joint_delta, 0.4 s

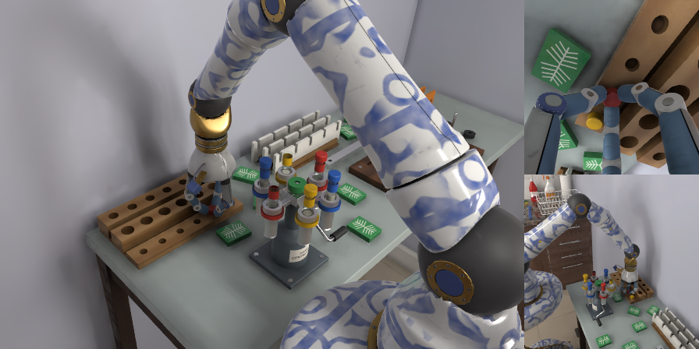R joints 3 48 -7 93 7 39 -12, 560 -72 33, 0 -1 -100, 100 -1 0, 14, tips 0 -15 146, 14 8 146, -13 7 146. Torso joints 534. Base. Camera -12 408 653, 55 -60 -58, -71 -70 5

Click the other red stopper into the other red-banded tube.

R496447494502493550504502t500524485i470483476m530482476 B500500500
